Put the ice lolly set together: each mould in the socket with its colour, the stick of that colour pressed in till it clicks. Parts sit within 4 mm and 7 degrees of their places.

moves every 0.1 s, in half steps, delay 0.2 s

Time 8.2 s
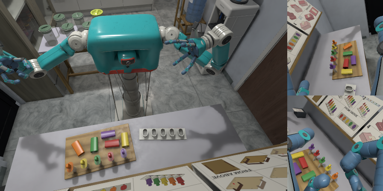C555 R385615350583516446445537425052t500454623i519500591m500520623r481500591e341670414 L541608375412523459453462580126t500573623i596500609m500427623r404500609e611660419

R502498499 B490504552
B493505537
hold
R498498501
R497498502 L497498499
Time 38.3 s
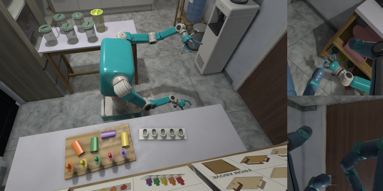C555 R617828439590542486539438567056t500451624i519500591m500520624r481500591e509779417 L609712512544544422502412452054t500534623i595500610m500467623r405500610e527727573

R498538501500500500500e497550499 L498538501e507542512
R499536498e496550498 L498536501e507540512
R500536500e497550499 L497536499e507540512
R500536500e497550499 L497536499e509542511
R498534501e496552498 L499536498500502500500e509542511
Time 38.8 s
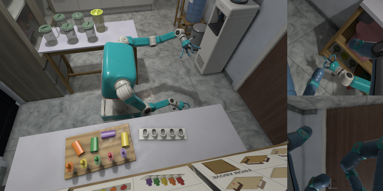C555 R617838439590542486540438568056t500451624i519500591m500520624r481500591e508792416 L609722512544544422502412452054t500534623i595500610m500467623r405500610e529738577

R499536498e496552498 L499536498e509540511
R499536498e497552499 L497536499e508542514
R500534500e497550502 L497534502e508542514
R500532500e497550502 L496532500e508540514
R500530500e497550502 L497532499e509538516
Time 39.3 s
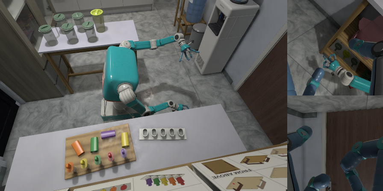C555 R617848439590542486540438567056t500451624i519500591m500520624r481500591e507806416 L608733512544544421502412452054t500534623i595500610m500467623r405500610e531749580

R502522499e496550500 L497524499e509532516
R503512501501500497500e497540502 L497512499501500497500e508522514
R503502501e498520504 Le503508510
L496496500
R500496500
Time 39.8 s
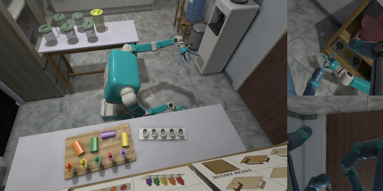C555 R618854440590541486539437567056t500451624i519500591m500520624r481500591e506817417 L608738512544543422501412452054t500534623i595500610m500467623r405500610e533756584

hold
L500500500
hold
hold
hold
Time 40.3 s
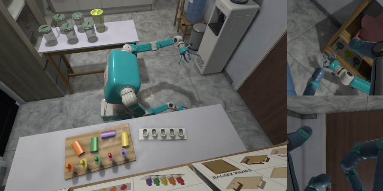C555 R618854440590541487539437567056t500451624i519500591m500520624r481500591e506816417 L608738512544543422501412452054t500534623i595500610m500467623r405500610e533756584

hold
hold
hold
R495498499501502502500
R476508486504506507500
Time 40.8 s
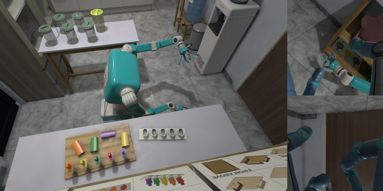C555 R618854440590541487539437567056t500451624i519500591m500520624r481500591e506816417 L608738512544543422501412452054t500534623i595500610m500467623r405500610e533756584

R454522473507512512500
R437536460508516518500
R426542453511520523500
R420544447511522523500
R420544447510524524500
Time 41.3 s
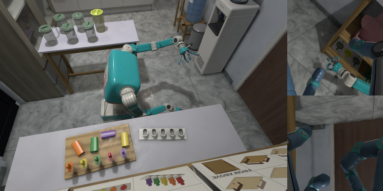C555 R605861432582554480554439558056t500451624i519500591m500520624r481500591e496820415 L608738512544543422501412452054t500534623i595500610m500467623r405500610e533756584

R421544449510524524500
R421544449509524523500
R419544448509524523500
R419542452509526523500
R418542455509526523500
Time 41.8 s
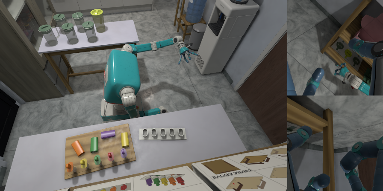C555 R584874417562572469577450538056t500451624i519500591m500520624r481500591e482822414 L608738512544543422501412452054t500534623i595500610m500467623r405500610e533756584

R416542454506526522500
R414542455506526522500
R414540460503528521500
R412540463503528521500
R409540463503528521500
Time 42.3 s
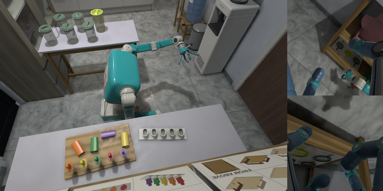C555 R560886405537584461593466514056t500451624i519500591m500520624r481500591e471822415 L608738512544543422501412452054t500534623i595500610m500467623r405500610e533756584

R408538465503528521500
R408538470501528522500
R408538473499528522500
R406536474498528520500
R406534478498526520500e478496499
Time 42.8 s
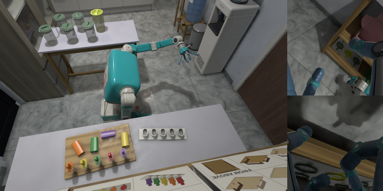C555 R535898396509590457598485489056t500451624i519500591m500520624r481500591e464820418 L608738512544543422501412452054t500534623i595500610m500467623r405500610e533756584

R413532481499524519500e485498497
R427532482498520517500
R445530486497516511500
R466526485499508505500
R480522486
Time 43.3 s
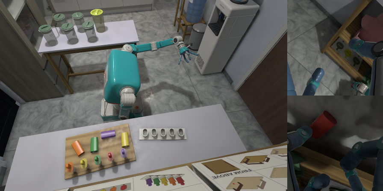C555 R513907391486588455595499469056t500451624i519500591m500520624r481500591e460820418 L608738512544544422501412452054t500534623i595500610m500467623r405500610e533756584

R491512492
hold
hold
hold
hold
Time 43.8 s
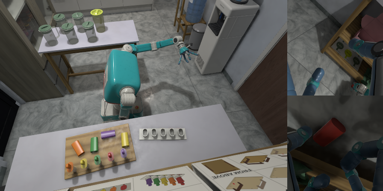C555 R510910389485588455595500468056t500451624i519500591m500520624r481500591e460820416 L608738512544543422501412452054t500534623i595500610m500467623r405500610e533756584

hold
R502498499
hold
hold
hold
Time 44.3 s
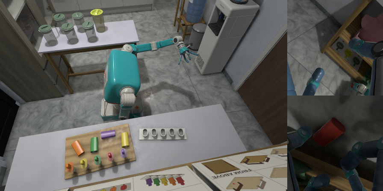C555 R511910389485588455595500468056t500451624i519500591m500520624r481500591e460820416 L608738512544543422501412452054t500534623i595500610m500467623r405500610e533756584

R499514494498500501500
R497532483496498500500
R497546474494496501500
R496554470492494502500
R497552471494494501500
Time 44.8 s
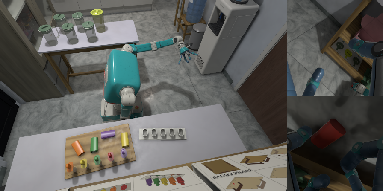C555 R510917386485587453595500470056t500451624i519500591m500520624r481500591e465821414 L608738512544543422501412452054t500534623i595500610m500467623r405500610e533756584

R497546479496496500500
R496538486498498501500
R497530490
R497522495
R500516496
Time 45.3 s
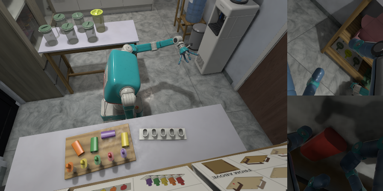C555 R509929380485585449596500473056t500451624i519500591m500520624r481500591e478822409 L608738512544544422501412452054t500534623i595500610m500467623r405500610e533756584

R501508497
hold
Rm500501500
hold
Rt500511500
Rm500497500
Rt500511499
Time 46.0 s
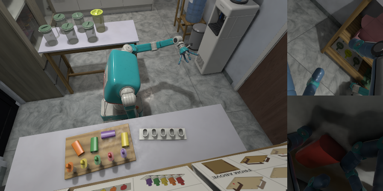C555 R509931380485585449596500473051t500455624i519500591m500520623r481500591e482822408 L608738512544543422501412452054t500534623i595500610m500467623r405500610e533756584

Rt500512498
hold
Rt500501500m500498500
Rt500495501
Rt500492501
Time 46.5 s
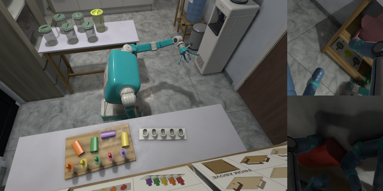C555 R509931380486585449596500473040t500465623i519500591m500518624r481500591e482822408 L608738512544543422501412452054t500534623i595500610m500467623r405500610e533756584

Rt500492501
Rt500498500
Rt500502500
Rt500504500
Rt500503500
Rt500490500
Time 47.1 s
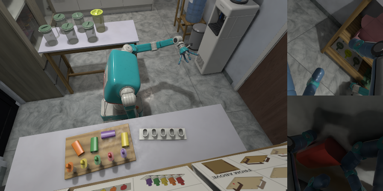C555 R509931380486585449596500473044t500461624i519500591m500518624r481500591e482822408 L608738512544543422501412452054t500534623i595500610m500467623r405500610e533756584

Rt500490500m500501500
Rt500489500m500502500
Rt500494499m500503500
Rt500498499m500504500
Rt500501500m500504500
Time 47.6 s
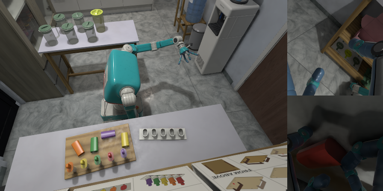C555 R509931380486585449596500473057t500449623i519500591m500519623r481500591e482822408 L608738512544543422501412452054t500534623i595500610m500467623r405500610e533756584

Rm500504501
Rm500503502
Rm500500501
Rm500498501
Rm500497500
hold
Rm500498500
Rm500499501
R497494499m500500501
R497492499m500501500
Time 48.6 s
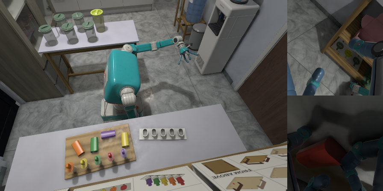C555 R510931380486585449596500473054t500450623i519500591m500518624r481500591e482822408 L608738512544543422501412452054t500534623i595500610m500467623r405500610e533756584

Rm500502500
Rm500502499
Rm500501499
hold
Rt500511500m500497500
hold
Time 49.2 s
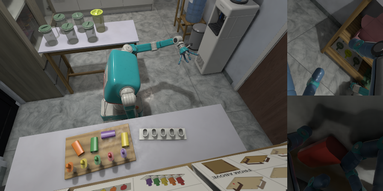C555 R509931379485585449596500473055t500451624i519500591m500520623r481500591e481822408 L608738512544543422501412452054t500534623i595500610m500467623r405500610e533756584

Rm500497500
Rm500497500
Rm500497500
Rt500501500m500497500
Rm500497500
Rm500497500
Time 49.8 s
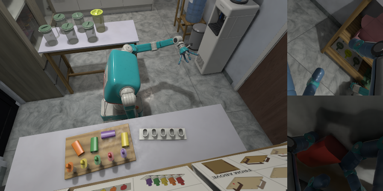C555 R509931379485585449596500473041t500461624i519500591m500515624r481500591e481822408 L608738512544543422501412452054t500534623i595500610m500467623r405500610e533756584

Rt500501499m500497500
Rt500502499m500497500
Rt500503499m500496499
Rt500504499
Rt500504499m500496499
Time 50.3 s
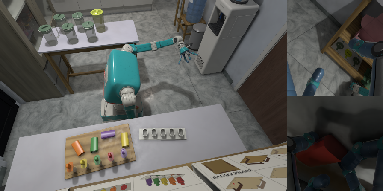C555 R509930379486585449596500473039t500461623i519500591m500514625r481500591e481822408 L608738512544543422501412452054t500534623i595500610m500467623r405500610e533756584

R499496503t500505499
R501492509
R502486515 L499496498
R503480526
R507474533 L498498497
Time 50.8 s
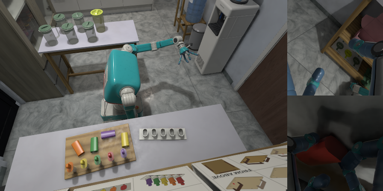C555 R509929381485585449596500473038t500463623i519500591m500515625r481500591e479822409 L608738512544543422501412452054t500534623i595500610m500467623r405500610e533756584

R524470533503492501500 L498498497
R540468530508484502500 L498496497
R558468531512474505500 L500496496
R568470534514468504500 L499496494
R571470539514466504500
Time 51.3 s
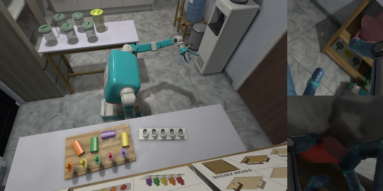C555 R520922391490588453599504487038t500463623i519500591m500515625r481500591e474822413 L608738511544544422501412452054t500534623i595500610m500467623r405500610e533756583

R567468544514464504500 L497496495
R566466550514464504500 L499496494
R562466552513464502500 L500496493
R559464554512464500500 L499496494
R557462555512462500500 L498498492
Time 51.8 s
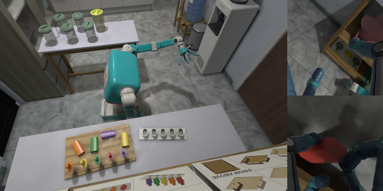C555 R536915402501593462598506517038t500463623i519500591m500515625r481500591e478822415 L608738509544544422501412452054t500534623i595500610m500467623r405500610e534755583

R557460557512462500500 L498498489
R552460558511462498500 L498496489
R548458558510464497500 L499496491
R546456559508464498500 L499498491
R545456562508462498500 L498498489
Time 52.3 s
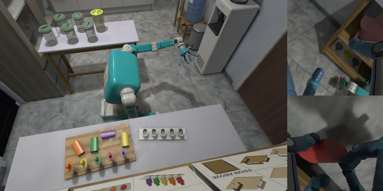C555 R552904419513596475585502553038t500463623i519500591m500515625r481500591e481822416 L608738507544543422501412452054t500534623i595500610m500467623r405500610e534755581

R543454563507462496500 L498496489
R539452563506462494500 L498496489
R536450562506462494500 L499498491
R534450563505462493500 L498496492
R533450564502462492500 L498496492
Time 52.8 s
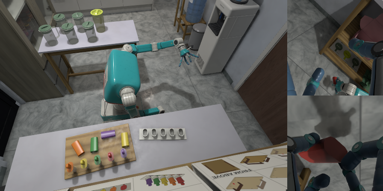C555 R562893435523596486564496577038t500463623i519500591m500515625r481500591e485821417 L608739504544544422501412452054t500534623i595500610m500467623r405500610e535755580

R530448564502462492500 L498496492
R527448563502464492500 L500496493
R526446564503464489500 L499496494
R524446565500462488500 L499498494
R524444565500462488500 L499498494
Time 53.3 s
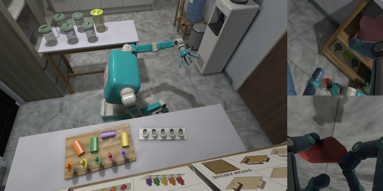C555 R570880453533594498533490594038t500463623i519500591m500515625r481500591e490820419 L608738503544543422501412452054t500534623i595500610m500467623r405500610e536755579

R521444564500464488500 L499496494
R519444565499464487500
R518444566498464485500 L498496497
R518442566498464485500 L498498497
R518442563497466483500 L498498497
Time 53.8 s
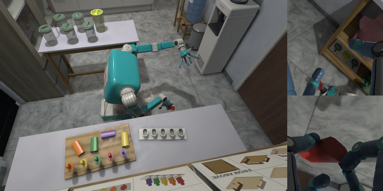C555 R577865471543590510498490599038t500463623i519500591m500515625r481500591e497819421 L608738501544543422501412452054t500534623i595500610m500467623r405500610e536755578

R518442563497466483500
R520444562497466483500 L499496498
R520452553495472484500 L499496498
R518466538497480488500
R510480522499488494500
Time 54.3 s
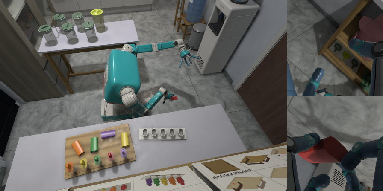C555 R582851487551583521467496594038t500463623i519500591m500515625r481500591e505816424 L608738501544543422501412452054t500534623i595500610m500467623r405500610e536755578

hold
R500496500
hold
hold
R500492500 L497492499
R500486500e498490501 L497484499e497486502
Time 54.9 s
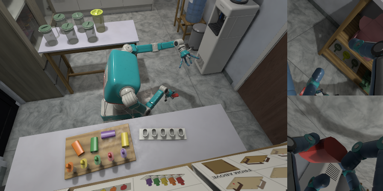C555 R584849490552582524462497593038t500463623i519500591m500515625r481500591e508815424 L608738501544543422501412452054t500534623i595500610m500467623r405500610e536755578

R500476500501500497500e500478500 L497476499e495474503
R500470500e502470496 L497468499e491466501
R500468500e504464495 L498468501e490464499
R500462500e503456498 L497462499e489456497
R498454501e503450498 L497454499501500497500e489450497
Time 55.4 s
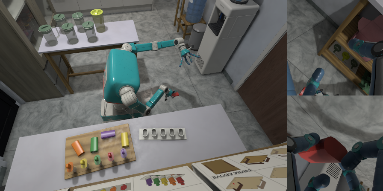C555 R584843490553581524462498593038t500463623i519500591m500515625r481500591e508809424 L608732501544543422501412452054t500534623i595500610m500467623r405500610e535747578

R500448500e503448498 L497448499e489446497
R500444500e505448497 L498444501e490442494
R498448501e503448498 L498448501e492444493
R498452501e501450497 L497452499e490448494
R497456499e499452498 L497456499e490452494
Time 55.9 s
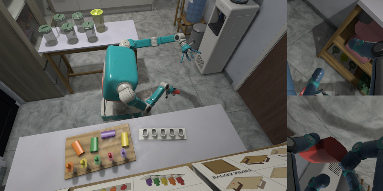C555 R584831490553581524462497593038t500463623i519500591m500515625r481500591e509795423 L608720501545543422500412452054t500534623i595500610m500467623r405500610e532732577

R499456498e499452498 L499456498e492452493
R500456500e500450500 L500456500e492452493
R500456500e500450500 L498456501e492452493
R498458501e499450498 L498456501e490454494
R498456501e499450498 L497456499e492452493
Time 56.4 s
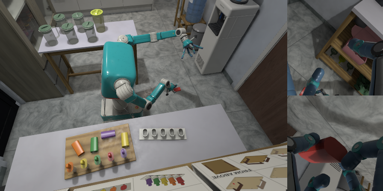C555 R584819490553581524462497593038t500463623i519500591m500515625r481500591e509782423 L608708501545543422500412452054t500534623i595500610m500467623r405500610e530719575

R499452498e500450500 L499454498e492450493
R498454501e498450501 L499454498e492452493
R498458501e498450501 L498456501e492454493
R498456501e500450500 L498456501e492452493
R499454498e499450498 L497454499e492452493
